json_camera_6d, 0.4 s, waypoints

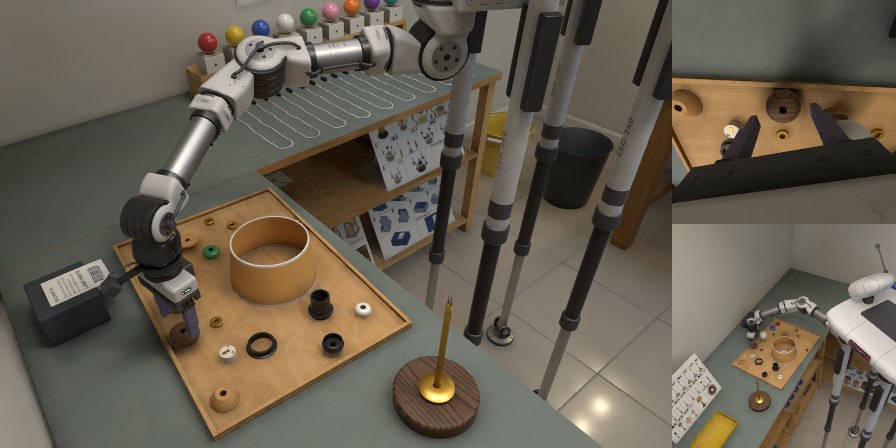R -280 171 936, 3 79 61, -76 -38 53, 70. Base. Camera 762, -3 -79 -61
{"arm": {"position": [-0.280, 0.171, 0.936], "rotation": [-0.646, 0.478, -0.595, -0.763, -0.375, 0.527], "gripper": 0.070}, "base": [0.000, 0.000, 0.000]}

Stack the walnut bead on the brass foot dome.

{"arm": {"position": [-0.278, 0.202, 0.958], "rotation": [-0.647, 0.477, -0.595, -0.762, -0.379, 0.525], "gripper": 0.070}, "base": [0.000, 0.000, 0.000]}
